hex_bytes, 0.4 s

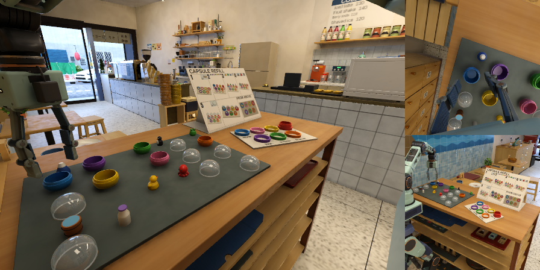R -325 191 358, -1 100 1, 27 -1 96, 68. Base. Camera 272, 0 35 94, 100 -1 0

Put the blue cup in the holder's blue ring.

8067E68C180A7F5800811800800800
